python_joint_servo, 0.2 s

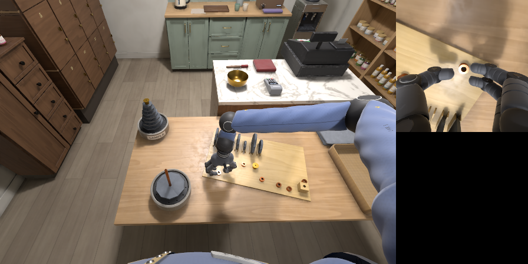R joints 69 34 -104 106 -70 -24 65, 600 -120 836, 0 0 -100, -10 99 0, 30, tips 0 -27 158, 15 25 160, -15 26 160. Torso joints 916. Base. Head 0 50. Camera 135 -6 1727, 64 0 -77, 0 -100 0
arm.servo_j([1.205, 0.586, -1.815, 1.856, -1.217, -0.419, 1.129])
arm.gripper.move(0.030)
arm.move_thumb(0.000, -0.027, 0.158)
arm.move_index(0.015, 0.025, 0.160)
arm.move_middle(-0.015, 0.026, 0.160)
torso.move(0.916)
base.move(0.000, 0.000, 0.000)
head.move(0.001, 0.872)

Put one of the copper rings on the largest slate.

arm.servo_j([1.199, 0.579, -1.820, 1.852, -1.216, -0.435, 1.134])
arm.move_index(0.015, 0.026, 0.159)
